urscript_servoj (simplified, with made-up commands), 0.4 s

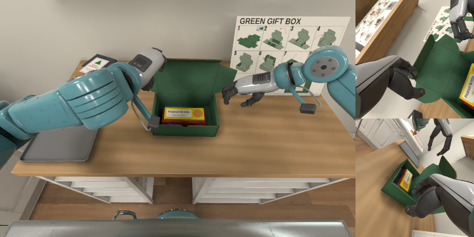R joints 46 53 -36 114 84 -67 -39, 462 -190 133, 23 7 -97, 21 97 12, 38, tips 15 22 124, 21 75 125, 4 73 125. L joints 65 30 -64 139 9 -95 47, 463 64 237, 57 5 -82, -75 45 -50, 40, tips 15 -20 124, 21 -75 125, 4 -75 125. Torso joints 345. Base. Head 0 54. Camera 128 0 511, 58 0 -81, 0 -100 0
right: servoj([0.7973, 0.9234, -0.6237, 1.9817, 1.4729, -1.1748, -0.6790])
right: rq_move(155)
right: set_thumb([0.015, 0.022, 0.124])
right: set_index([0.021, 0.075, 0.125])
right: set_middle([0.004, 0.073, 0.125])
left: servoj([1.1364, 0.5262, -1.1220, 2.4290, 0.1594, -1.6666, 0.8203])
left: rq_move(148)
left: set_thumb([0.015, -0.020, 0.124])
left: set_index([0.021, -0.075, 0.125])
left: set_middle([0.004, -0.075, 0.125])
set_torso([0.345])
set_base([0.000, 0.000, 0.0000])
set_head([0.0001, 0.9503])

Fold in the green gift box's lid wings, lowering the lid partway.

right: servoj([0.7463, 0.9605, -0.5455, 1.9189, 1.6676, -1.1556, -1.1053])
right: rq_move(148)
right: set_thumb([0.015, 0.019, 0.124])
right: set_index([0.021, 0.075, 0.126])
right: set_middle([0.004, 0.074, 0.125])
left: servoj([1.2293, 0.7079, -1.0078, 2.3207, 0.6841, -1.4972, 0.4976])
